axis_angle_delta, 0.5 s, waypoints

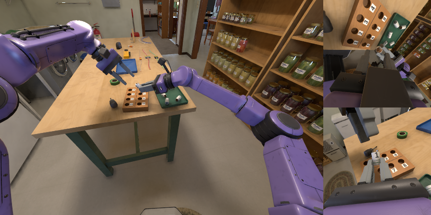R 614 63 101, 24 89 -38, 96 -26 -2, 19. L 619 128 152, 3 -60 -80, 41 -72 56, 40. Camera 134 -4 411, 74 -3 -68, -5 -100 0

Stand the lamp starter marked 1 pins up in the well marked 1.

right position: -0.3 0.8 0.2; rotation: 0.98 -0.22 -0.01 2.4; gripper: 0.0
left position: 0.2 -0.1 -0.2; rotation: -0.86 0.17 0.48 1.7
